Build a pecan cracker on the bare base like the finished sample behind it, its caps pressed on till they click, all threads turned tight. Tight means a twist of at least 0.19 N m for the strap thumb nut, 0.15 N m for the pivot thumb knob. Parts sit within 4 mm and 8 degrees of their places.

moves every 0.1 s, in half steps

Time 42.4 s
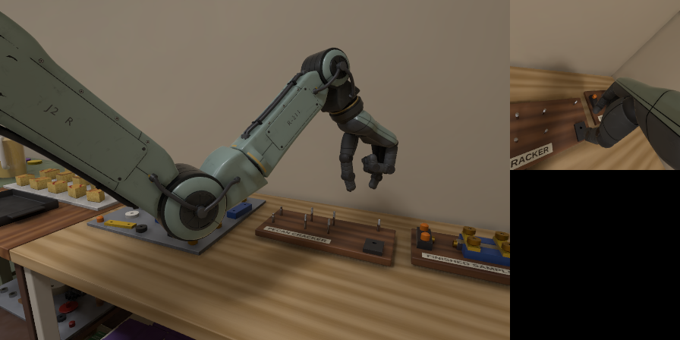C515 R557551415499600500596500528022t520528649i520585650m508552590r487549580e473543360

R441500581500520500500
R436500580500520500500
R435500579500520500500
R432500576500522500500
R429498573500522500500
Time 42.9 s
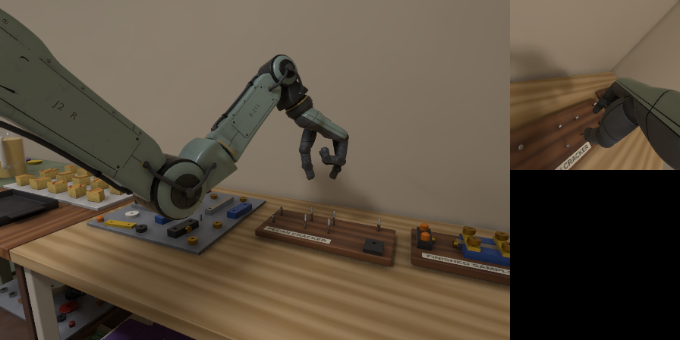C515 R540551437500600500600500508022t520528649i520585650m508552590r487549580e463542375

R425498572500520500500
R422500569500520500500
R417500565500522500500
R416500564500522500500
R413500561499520501500
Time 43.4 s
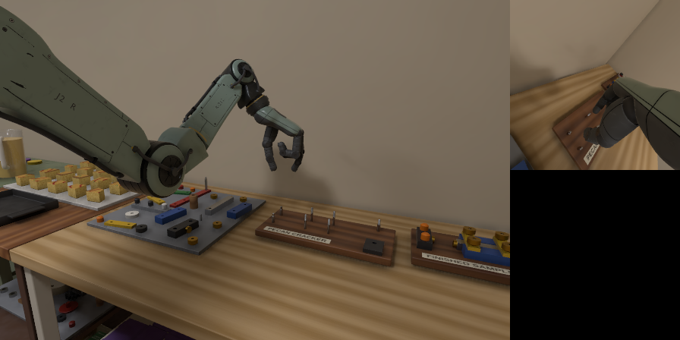C515 R520551454500600501599500489022t520528649i520585650m508552590r487549580e451537388

R410500558499520501500
R406500557500520500500
R406502554500520500500
R406514551499520501500
R407526547499520501500
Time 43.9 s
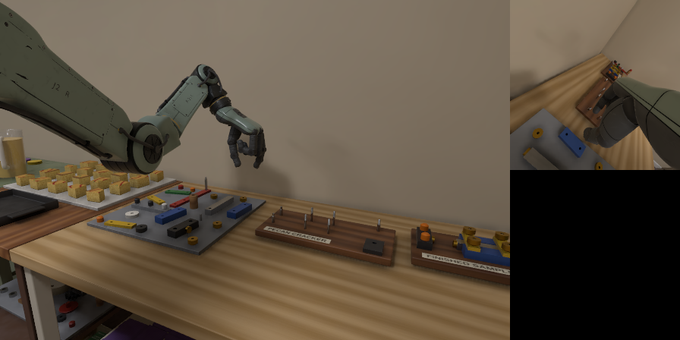C515 R491553471501600499595499468022t520528649i520585650m508552590r487549580e439530400

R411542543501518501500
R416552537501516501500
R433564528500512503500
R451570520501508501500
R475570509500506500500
